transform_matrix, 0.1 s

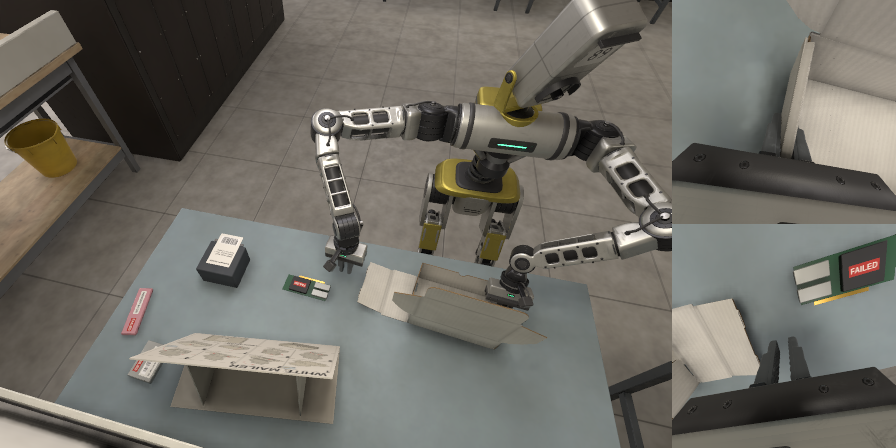R 396 -395 68, 0 0 -100, -12 -99 0, 14. L 454 57 24, 47 -5 -88, -11 -99 0, 10. Base. Camera 939 -297 1008, -59 -14 -79, -21 98 -1
right matrix: 0.992 -0.124 0.004 0.396 -0.124 -0.992 0.001 -0.395 0.004 -0.001 -1.000 0.068; gripper: 0.014
left matrix: 0.876 -0.111 0.469 0.454 -0.098 -0.994 -0.051 0.057 0.472 -0.001 -0.882 0.024; gripper: 0.010
base: 0.000 0.000 0.000

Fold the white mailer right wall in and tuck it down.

right matrix: 0.992 -0.124 0.001 0.398 -0.124 -0.992 0.001 -0.395 0.001 -0.001 -1.000 0.067
left matrix: 0.869 -0.117 0.480 0.454 -0.102 -0.993 -0.056 0.056 0.484 0.000 -0.875 0.006; gripper: 0.008
